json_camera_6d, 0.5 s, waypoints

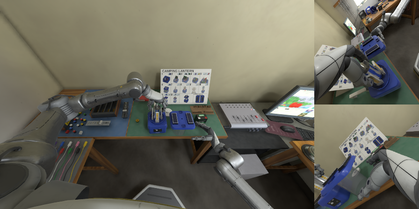R 251 169 685, -89 -17 43, 43 -65 63, 104, tips 9 -11 133, 25 111 135, 7 113 135, -11 113 132. L 0 33 658, 0 69 72, -100 5 -5, 56, tips 12 -13 134, 26 -86 136, 7 -86 135, -12 -47 60. Base. Head 8 46. Camera 684, 0 -69 -72
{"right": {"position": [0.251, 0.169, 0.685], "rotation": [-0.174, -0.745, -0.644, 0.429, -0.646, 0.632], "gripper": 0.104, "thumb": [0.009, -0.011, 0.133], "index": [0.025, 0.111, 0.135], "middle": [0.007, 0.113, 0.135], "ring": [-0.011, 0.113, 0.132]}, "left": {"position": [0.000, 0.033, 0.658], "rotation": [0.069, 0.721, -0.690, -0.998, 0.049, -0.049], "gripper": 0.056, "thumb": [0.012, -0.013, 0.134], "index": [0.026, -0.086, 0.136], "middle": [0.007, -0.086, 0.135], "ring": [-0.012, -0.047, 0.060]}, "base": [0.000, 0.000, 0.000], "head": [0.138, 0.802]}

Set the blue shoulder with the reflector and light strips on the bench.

{"right": {"position": [0.250, 0.169, 0.685], "rotation": [-0.183, -0.743, -0.644, 0.423, -0.651, 0.630], "gripper": 0.103, "thumb": [0.009, -0.011, 0.133], "index": [0.025, 0.113, 0.135], "middle": [0.007, 0.112, 0.135], "ring": [-0.011, 0.113, 0.131]}, "left": {"position": [0.000, 0.003, 0.626], "rotation": [0.070, 0.723, -0.688, -0.998, 0.052, -0.046], "gripper": 0.042, "thumb": [0.013, -0.032, 0.132], "index": [0.025, -0.076, 0.134], "middle": [0.007, -0.075, 0.133], "ring": [-0.011, -0.046, 0.061]}, "base": [0.000, 0.000, 0.000], "head": [0.138, 0.802]}
